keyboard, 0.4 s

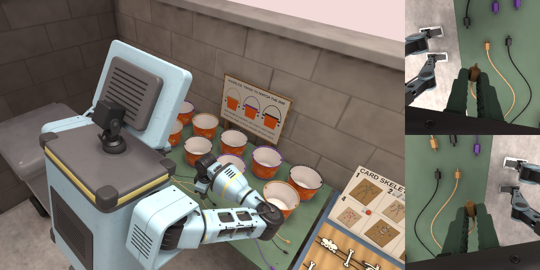R 54 934 694, 1 100 1, -39 1 -92, 12. L -168 935 883, 0 100 1, 85 0 53, 12. Base. Camera 1081, 3 64 77, 100 -5 0

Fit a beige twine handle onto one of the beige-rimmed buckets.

R> d11 r79 w17 q31 x12 L> d21 r79 w6 k1 e30 x12
